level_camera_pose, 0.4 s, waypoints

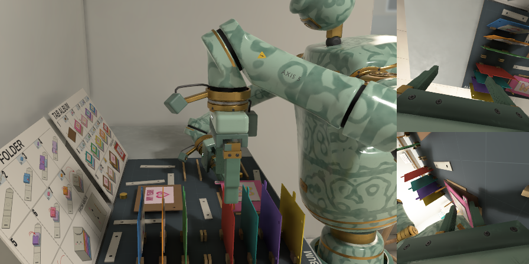R 78 442 1082, 39 53 -76, -4 83 56, 30. L 45 246 599, 0 100 1, -6 -1 100, 110. Base. Camera 1266, 0 26 96, 100 0 0
R520610521539553424496583556030 L511561400500600501494499600110 B500500500

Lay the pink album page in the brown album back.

R519606528538560429489579561030 L511561399
